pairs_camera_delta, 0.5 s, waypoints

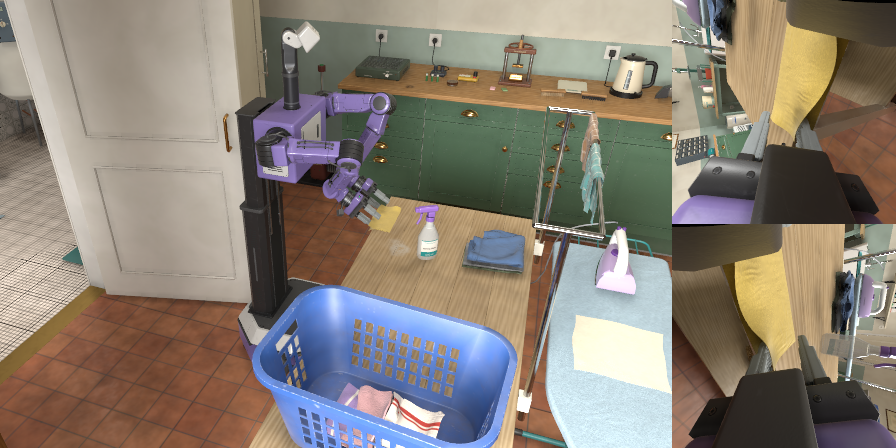R 157 -17 2306, 79 61 5, 51 -62 -60, 40. L 205 -85 2416, 79 61 5, -51 62 60, 40. Base. Camera 2032, -1 -85 -53

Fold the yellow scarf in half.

R: position x=-21 y=-9 z=+4 rotation rx=+0.6 ry=-0.8 rz=+1.3 grip=+12 | L: position x=-23 y=-8 z=+3 rotation rx=+0.6 ry=-0.8 rz=+1.3 grip=+12 | base forward=+0 left=+0 turn_left=+0.0
